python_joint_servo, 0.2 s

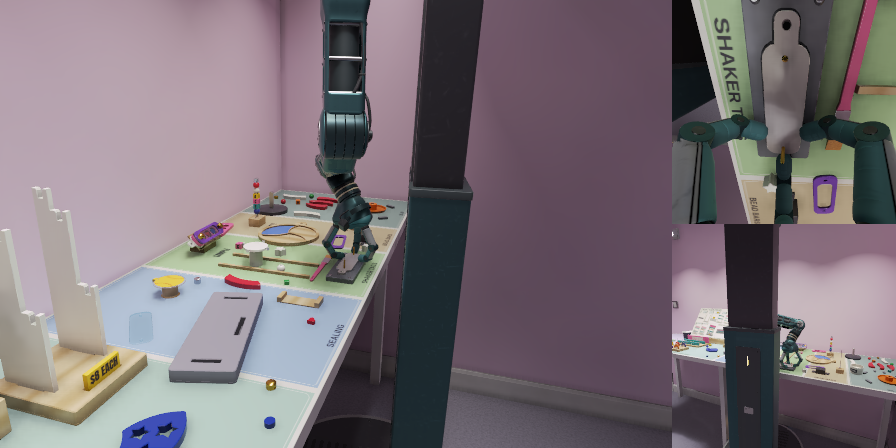R joints 75 -17 93 -28 -106 -40, 60 -143 11, -3 -4 -100, 82 -58 0, 37, tips 0 -29 137, 24 14 136, -21 12 135. Torso joints 839. Base. Camera -61 908 428, 15 -94 -30, -99 -16 3
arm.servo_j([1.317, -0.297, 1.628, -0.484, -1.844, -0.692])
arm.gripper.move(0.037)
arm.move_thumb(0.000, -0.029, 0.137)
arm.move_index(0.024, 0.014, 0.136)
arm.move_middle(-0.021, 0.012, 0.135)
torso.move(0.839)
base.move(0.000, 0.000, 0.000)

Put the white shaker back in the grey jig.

arm.servo_j([1.316, -0.296, 1.624, -0.483, -1.842, -0.689])
arm.move_index(0.025, 0.013, 0.136)
arm.move_middle(-0.022, 0.012, 0.135)
base.move(0.000, 0.000, 0.001)
